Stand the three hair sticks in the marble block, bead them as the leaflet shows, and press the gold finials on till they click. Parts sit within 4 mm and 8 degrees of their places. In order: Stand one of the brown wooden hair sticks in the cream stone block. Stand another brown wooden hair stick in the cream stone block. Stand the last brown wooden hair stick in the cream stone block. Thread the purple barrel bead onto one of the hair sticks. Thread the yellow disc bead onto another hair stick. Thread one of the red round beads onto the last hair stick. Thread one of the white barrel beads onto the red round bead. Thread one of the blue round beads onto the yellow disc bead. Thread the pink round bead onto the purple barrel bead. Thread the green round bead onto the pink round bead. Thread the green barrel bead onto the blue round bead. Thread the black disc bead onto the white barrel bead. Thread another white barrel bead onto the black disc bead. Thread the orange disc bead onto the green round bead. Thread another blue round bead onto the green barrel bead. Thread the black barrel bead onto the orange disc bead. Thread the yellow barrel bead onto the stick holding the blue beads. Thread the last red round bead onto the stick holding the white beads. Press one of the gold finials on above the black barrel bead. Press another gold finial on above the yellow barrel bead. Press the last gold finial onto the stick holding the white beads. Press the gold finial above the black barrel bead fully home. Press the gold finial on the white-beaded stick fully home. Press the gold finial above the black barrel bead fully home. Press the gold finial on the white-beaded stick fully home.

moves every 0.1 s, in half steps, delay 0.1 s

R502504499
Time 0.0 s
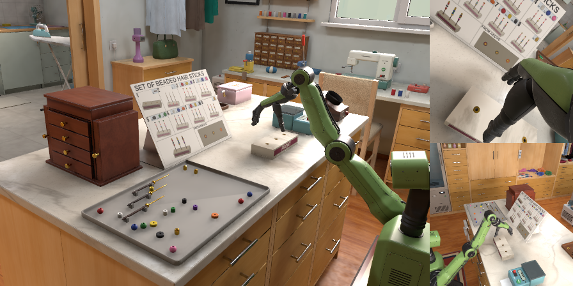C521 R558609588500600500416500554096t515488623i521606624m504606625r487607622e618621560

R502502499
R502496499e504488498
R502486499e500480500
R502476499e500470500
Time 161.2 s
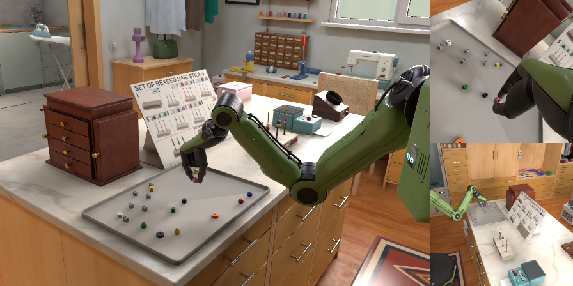C521 R496613489510600500425507566004t516533624i516560625m507544567r490541560e569607474

R532488607511534493500
R535486606510534495500
R536486606510536495500
R539486605508536494500
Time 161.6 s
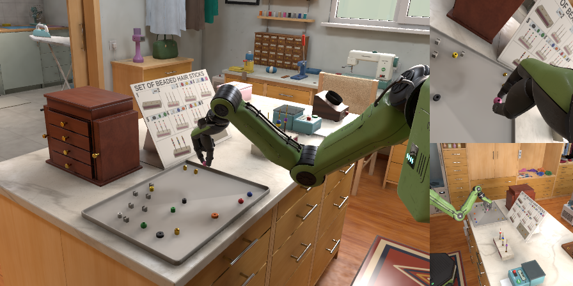C521 R502610511515599504444505583004t516533624i516560625m507544567r490541560e572600487

R540486601508536496500
R542484598507538498500
R544482596507538498500
R546482593506538500500
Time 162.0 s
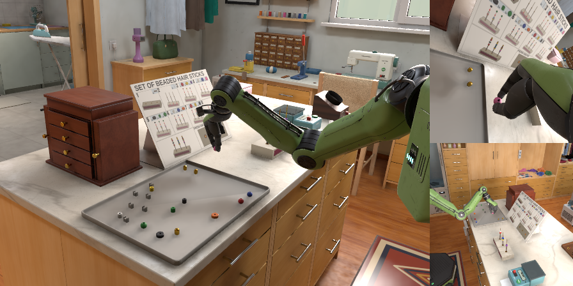C521 R511607532519598504469502595004t516533624i516560625m507544567r490541560e574592497

R548482587506538502500
R549482583506538502500t500506499i501495499
R550480581505538504500
R549480577504536506500r500500499
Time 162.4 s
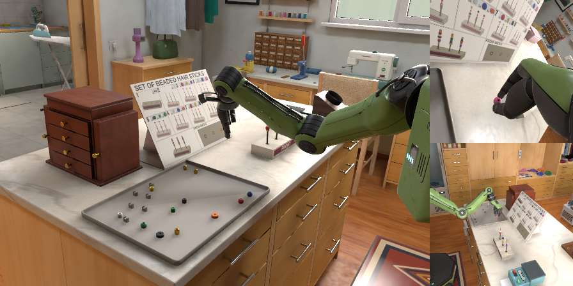C521 R520602551519598502496499600003t516534624i516560625m507544567r490541560e577584504

R552480576506536506500m500500499
R552478574506536508500
R553478572506536508500t500504499i500496499
R554478568507536511500m500500501r500500501
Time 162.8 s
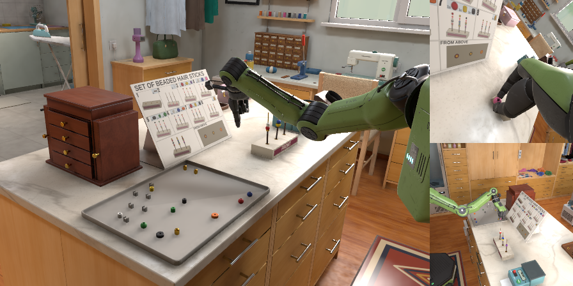C521 R530597567514599500523496597003t515534625i516560626m507544567r490541559e579576509

R555478566508536513500
R555478566508536513500t501504499
R558478565507534515500
R556478562509534516500
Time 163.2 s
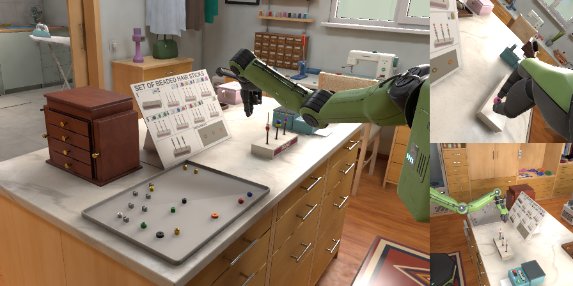C521 R541593582505600502548496588003t516534625i515560626m507544568r490541560e582569514

R558478559509532516500
R555478554509530516500
R551480548509528516500
R540486537508522513500
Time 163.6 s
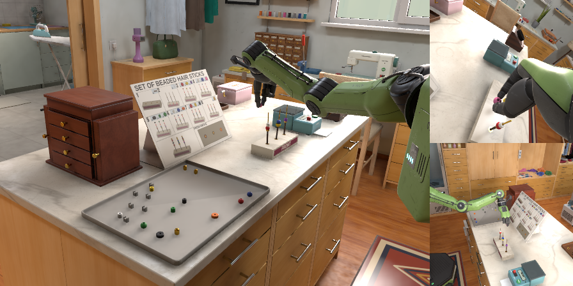C521 R552588594494599508567498574003t516534625i515560626m507544568r490541560e585562517

R527490525507514511500
R515496512504508506500
hold
R501502498
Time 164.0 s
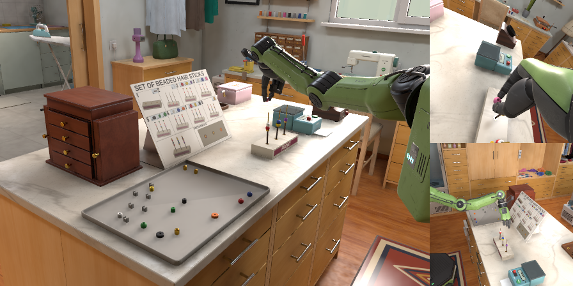C521 R557586599488598513574500567003t516534625i515560626m507544568r490541560e586559517

hold
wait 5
B500500495
B500500481
R504502499 B500500464
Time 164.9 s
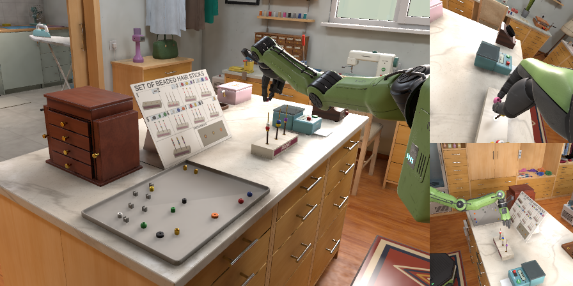C521 R558586600488598513575500567003t516534625i515560626m507544568r490541560e588559518

R508502501500500500500 B500500456
B500500461
B500500479
R495502497
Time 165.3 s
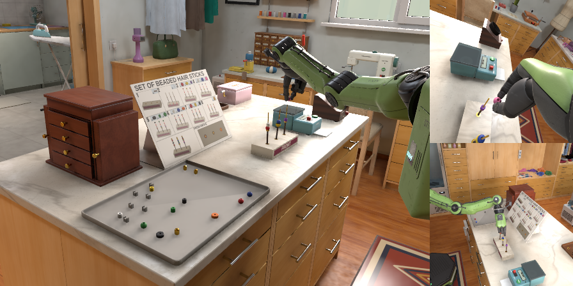C521 R583586606490599514582500558003t516534625i515560626m507544568r490541560e602559521

R491502494
Rt499504499
hold
hold
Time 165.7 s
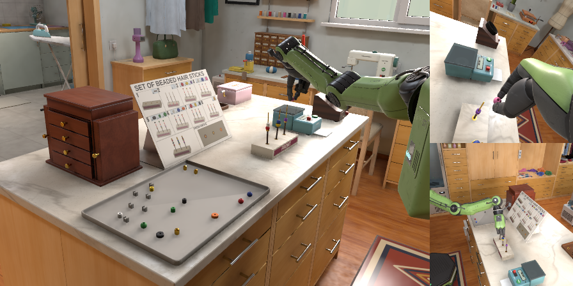C521 R582586605490599514582500558003t515534625i515560626m507544568r490541560e601560521

hold
hold
R492508510500488500500
R483514521500478500500
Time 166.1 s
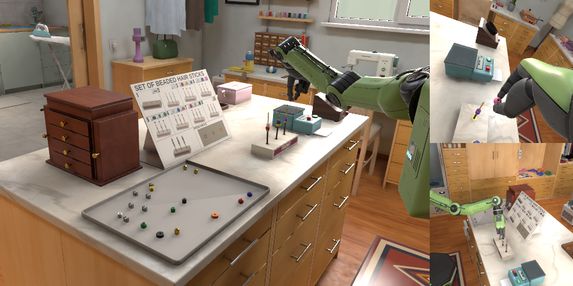C521 R582586606490599514581500558003t515534625i515560626m507544568r490541560e601559521

R483518521500478500500
R488516516500484500500
R494516509
R498516502
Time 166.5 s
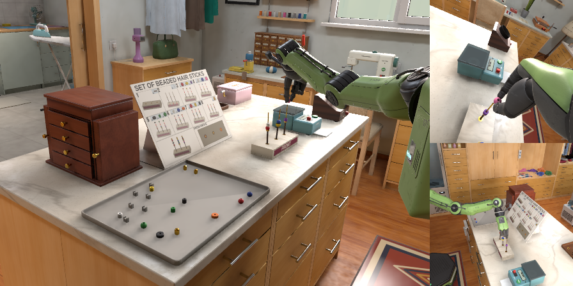C521 R579589610488599512572500569003t515534625i515560626m507544568r490541560e599559521

R500516500502502500500
R500516500
R500512498500502500500
hold
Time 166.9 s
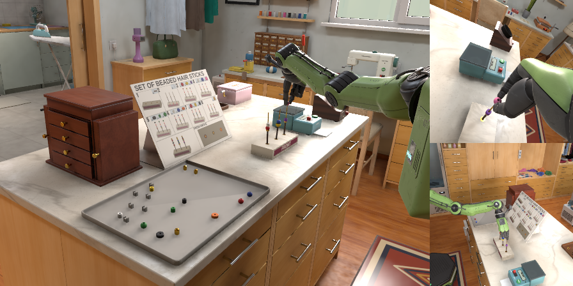C521 R578592610488598513573500569003t515534625i515560626m507544568r490541560e599560520

Rt502504499
hold
R500504500
R500516500500502500500
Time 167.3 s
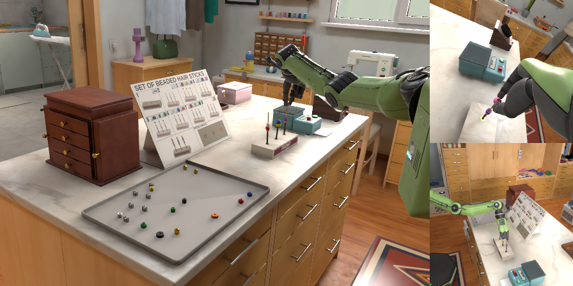C521 R579592610488599513573500568003t516534625i515560626m507544568r490541560e599560520

R500532498500506500500
R500544498500506500500t499504499
R500548498500504500500
R502544500500504500500
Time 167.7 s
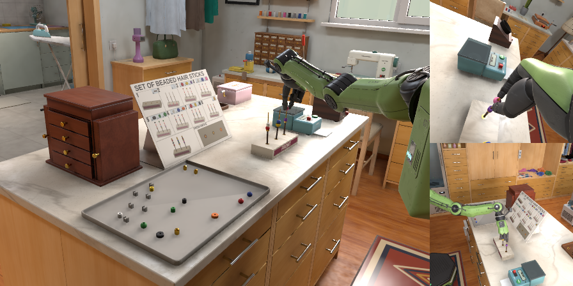C521 R579599610489598513575500566003t516534625i515560626m507544568r490541560e598562520

R502534500
R500520498
hold
hold
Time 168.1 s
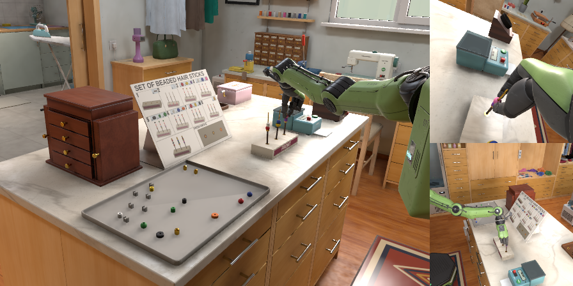C521 R579604610489598513576500565003t515534625i515560626m507544568r490541560e597563519

hold
hold
hold
R502502500
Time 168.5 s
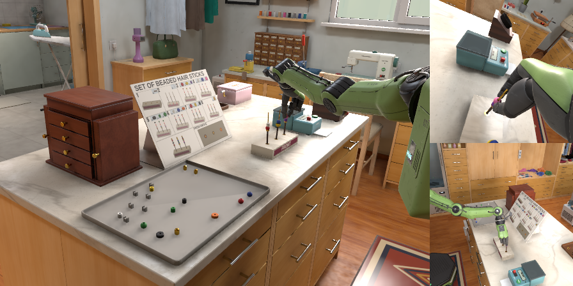C521 R579604610489598513576500565003t515534625i515560626m507544568r490541560e597563519

hold
hold
hold
R500500500t500502499i500498499
R500498500t499500500i500499500
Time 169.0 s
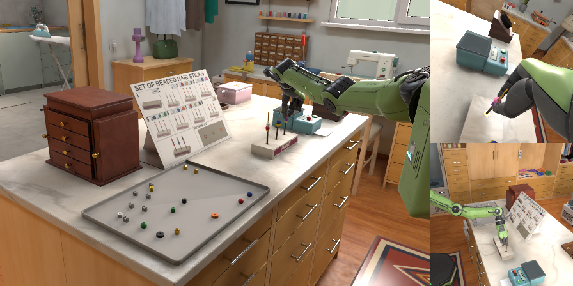C521 R579604610489598513576500565003t515534625i515560626m507544568r490541560e597563519

R500498500t500499500i500502500
R500494500t500497500i499503500
R500482500500498500500t500496500i499504500
R500464500500496500500t500495500i499505500m500500502r500500502
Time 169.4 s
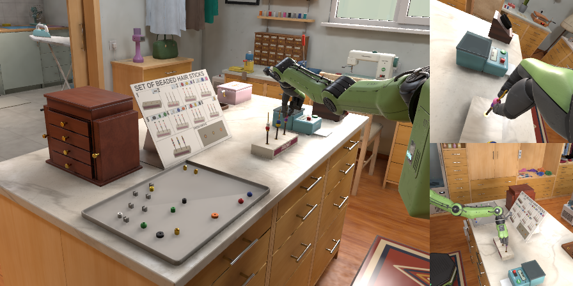C521 R579602610488598513576500565008t515531625i515563626m507544568r490541560e597563520

R500442500500494500500t500497500i500503500m500499503r500499504
R500426498500492500500m500499504r500499504
R500430498500490500500r500499503
R500448498500490500500m499500502r500500502
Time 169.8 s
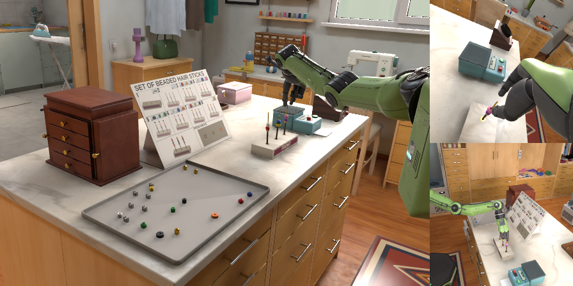C521 R579588610488598513572500570011t515528625i515566626m507543572r490540564e599558521

R500472498m499500502
hold
Rm500501502
Rm500501501
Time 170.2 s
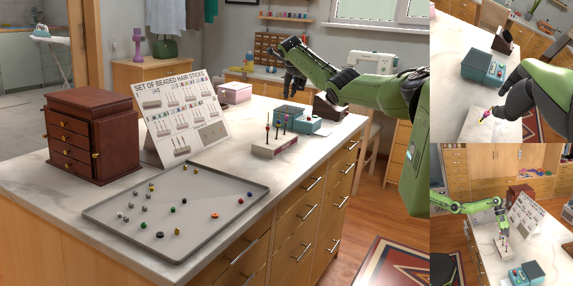C521 R579585610487598512570500571012t515528625i515566626m506543574r490540566e599557521

hold
Rt500496501i499506501
Rt500484502i499519502
Rt500470501i500528500
Rt501467498i501531497
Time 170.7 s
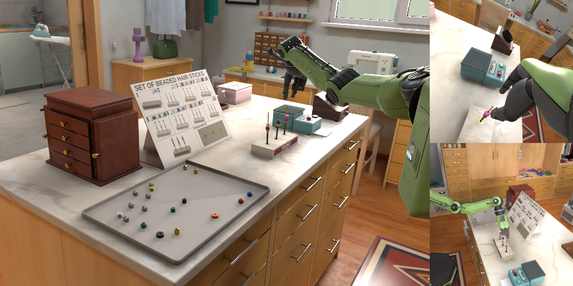C521 R579585610487598512570500571037t515512627i514584628m506544574r490540566e599557521

Rt501475496i501521496
hold
Ri500503499
hold
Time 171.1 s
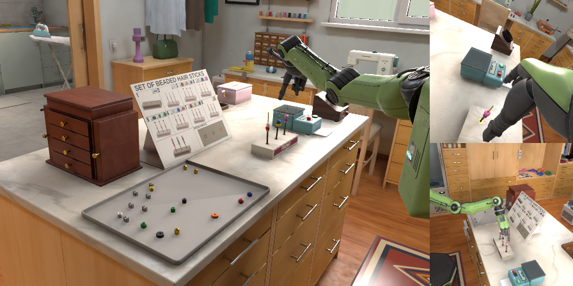C521 R579585610487598512570500571070t516488623i515603625m506544574r490540566e599557521

hold
hold
R485508486497494497500t500509501i500496501
R467514474491488494500t500516501i500489501
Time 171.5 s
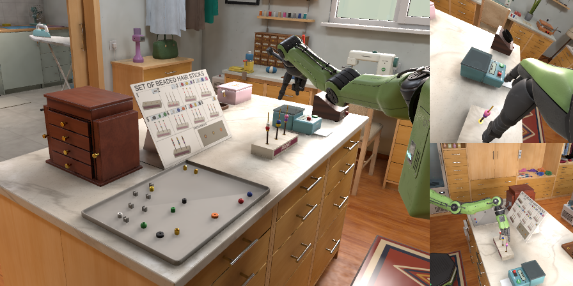C521 R578585609488599511569500572070t516489623i515604624m506544574r490540566e599558521

R448522458484480490500t500515498i500489501
R435526444480476487500t500512493i500487495
R426528436480472487500t500512486i500487488
R425528432480470487500t500511485i500486483
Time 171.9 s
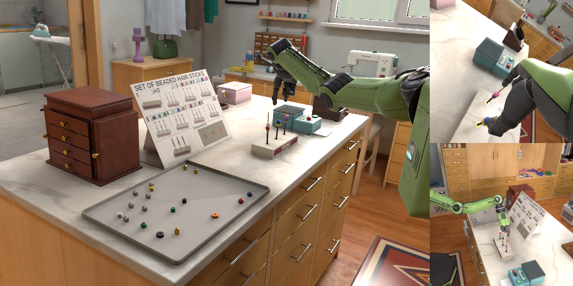C521 R565590598495600498557505582040t516509617i515585620m506544574r490540566e593562519

R426528430480468489500t501512489i501489487
R426528430480468489500t501512495i501490494
R426528428482466490500t501508498i502490499
R428528427482466490500t500502499i500495500
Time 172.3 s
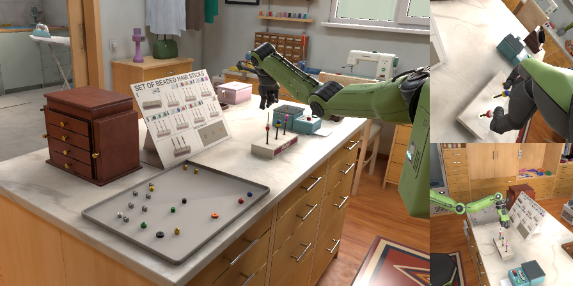C521 R550595583506599484536512592019t517523606i517571608m506544574r490540566e585568514

R428528427483466492500t500499500i501496500
R429526425485464493500t500499500i500498500
R429524423487464495500t500503500
R429524423487464495500t500504500
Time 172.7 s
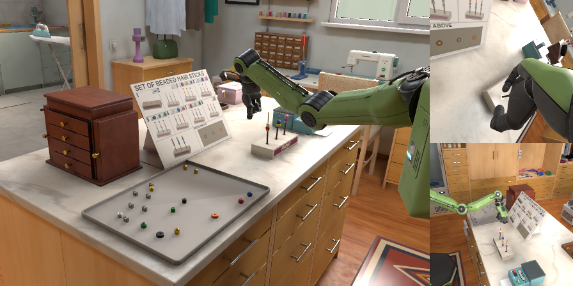C521 R536600567517596477513521597017t517524606i517567608m506544574r490540566e578574509

R430524421487464495500t500501500i500498500
R430524421488462497500t500502499i500495499m500500497r500500498
R432524419490462498500t500499500i500499500m501500500r500500501
R432524417492462500500t500503499i500498499m500500499r500500499
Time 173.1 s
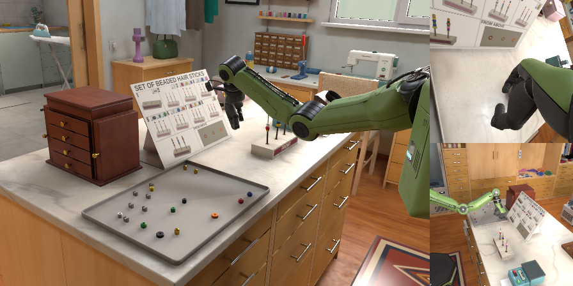C521 R522605550526593475487529595013t517526606i518564607m506544572r490540565e570579501

R433522415492462500500t501501501i500502501m500500502r500500501
R435520416491462502500i500502500
R435520414493462503500t500500501
R436520412493462505500
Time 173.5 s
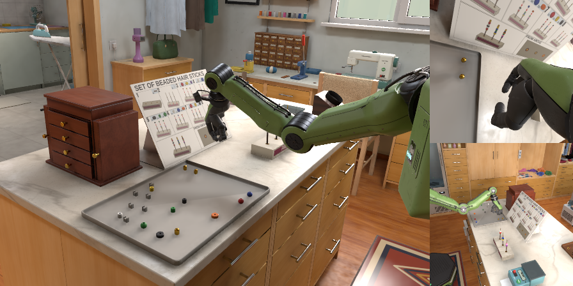C521 R508609532532592479461533586012t518527607i518566607m506544574r490540566e564585492

R438518410494464507500
R439516408494464507500
R439518406496462509500
R439518406496462509500
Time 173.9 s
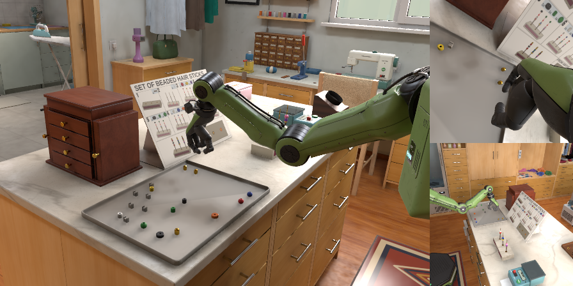C521 R496612513533593484438534571012t517528607i518567607m506544574r490540566e559590481

R441518405495464511500
R442516403497464514500
R444516401499464514500
R446516402498464516500
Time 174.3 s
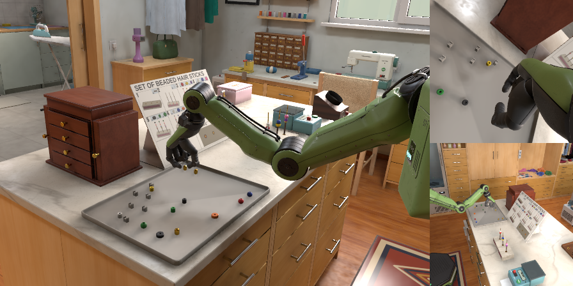C521 R484616494528596491418528551012t517528607i518567607m506544574r490540566e555594469

R447518400498466516500
R449518398498466518500
R451520399500466520500
R452524401499468522500
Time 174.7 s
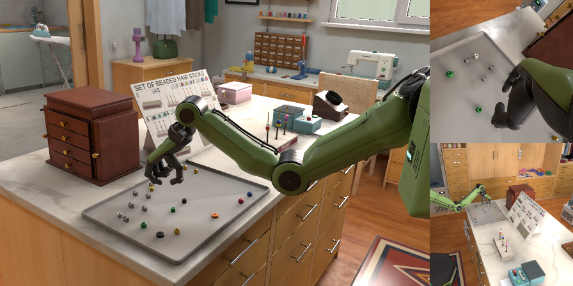C521 R473619474517598496406517528012t517528607i518567607m506544574r490540566e553599456

R457528408501470523500
R463534418501472521500
R473534439502478517500
R483530459503486513500
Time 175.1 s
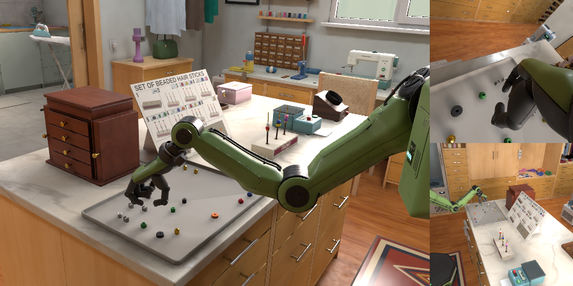C521 R465625457503600499400503509012t517528607i518567607m506544574r490540566e555603445

R492520482
R499510494500498502500
R500502498
hold
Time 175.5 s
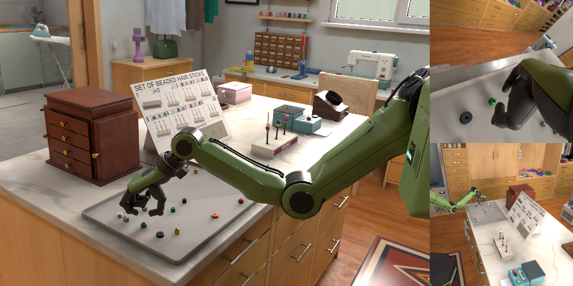C521 R464628455500600500400500506012t517528607i518567607m506544574r490540566e556604444

R500504500
R498520498
R499536494
R499540494
R500536498
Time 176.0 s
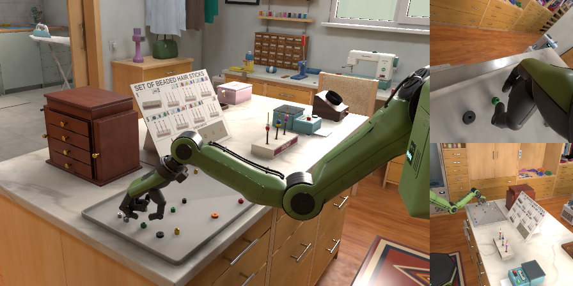C521 R464632454500600500400500506012t517528607i518567607m506544574r490540566e557605443

R500522500
R500510500
hold
hold
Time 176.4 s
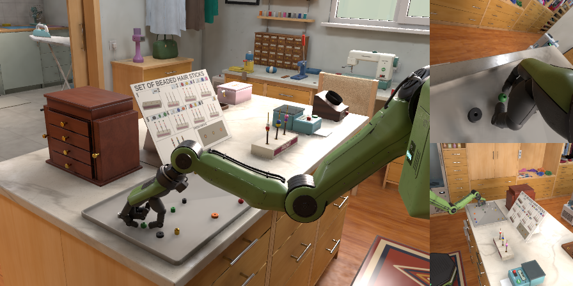C521 R464636454500600500400500506012t517528607i518567607m506544574r490540566e558606443

Rt500505500i500495501
hold
Ri500495500
Ri501494500
Ri501494500
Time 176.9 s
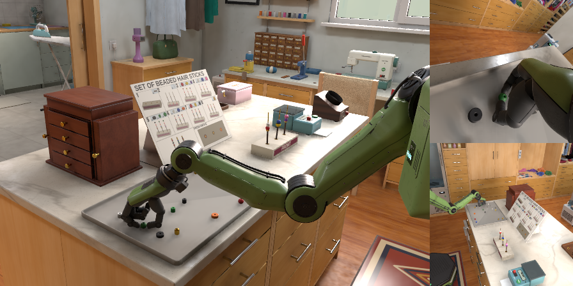C521 R464636454500600500400500506005t517532607i518562608m506544574r490540566e558606443

Rt500499500i500499500
Rt501500498i500499498m500500499
Rt501503497i500498497m500500497r500500497
R500490500t501503498
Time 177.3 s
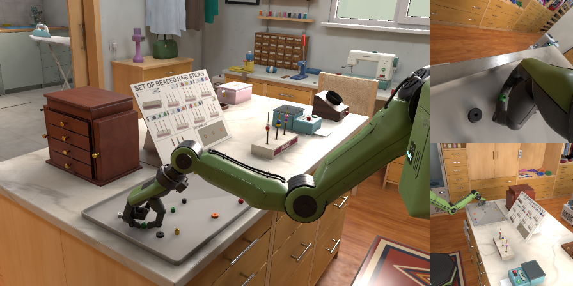C521 R464636454500600500400500506005t517531606i518559608m506544574r490540566e558606443

R500470500t500503499i500496499m500500497r500500497
R505450513499504496500m500500497r500500497
R514442538497512485500i501496499m500500497
R524448565497520479500m500500497r500500497
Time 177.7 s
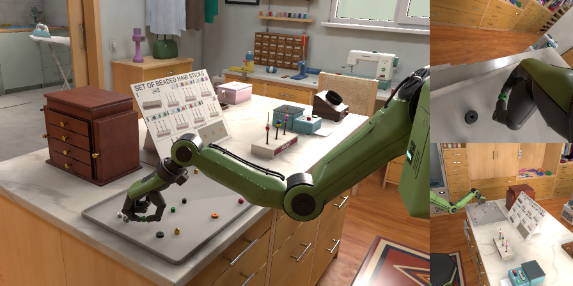C521 R465628456502600499400503508003t518533606i518559608m506544570r490540561e555603445

R534458586499524475500m500500497r500501497
R544472596501526476500
R547478601501528476500m500500497
R549482601503530478500
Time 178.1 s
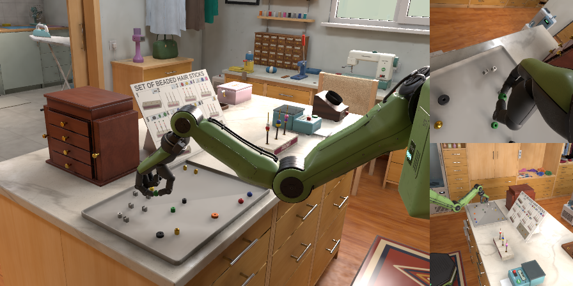C521 R473620473519598497405519525003t518534606i519559608m506544566r490541558e552597458

R551482602502530480500
R553484600502530480500
R555484601504530482500
R558484599504530484500
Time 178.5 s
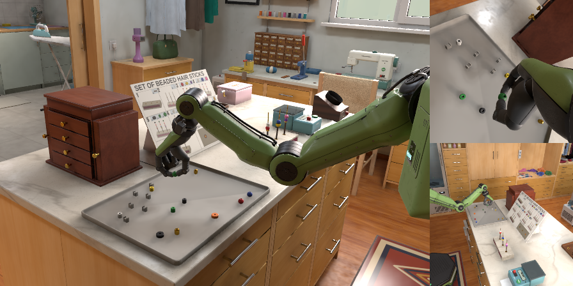C521 R484616494532594492417532545003t518534606i519559608m506544564r490541558e554592470

R560484598505532487500
R560484598505532487500
R563484596505532489500
R563482596504532491500
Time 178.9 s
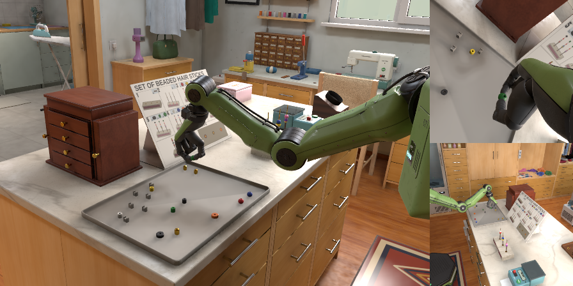C521 R496612514538591487433537564003t518534606i519559608m506544564r490541558e557587483

R567482595506534491500
R567480593506534493500
R570480591508534494500
R572480590507534495500
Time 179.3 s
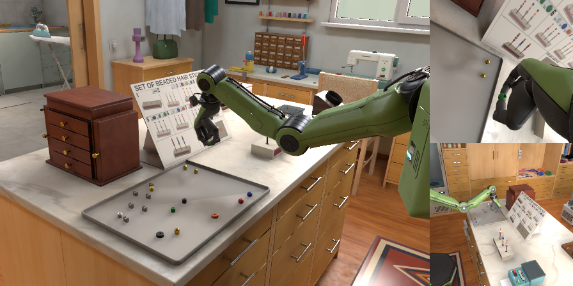C521 R509607533540590481453538580003t518534606i519559608m506544564r490541558e563581494

R573480588509534498500
R573478586509534498500
R575478585510534500500
R576478583510534500500
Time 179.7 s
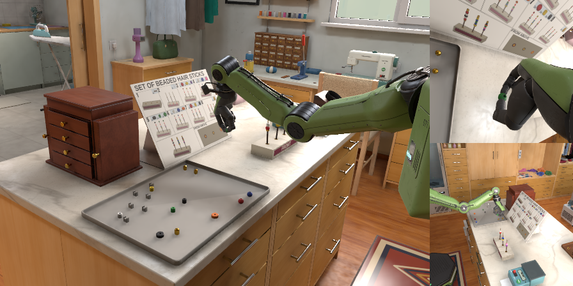C521 R524602552536590476475534591003t518534606i519559608m506544564r490541558e570575503

R576478581512532503500
R577476579512532503500
R579474579513532505500
R579474577515532505500
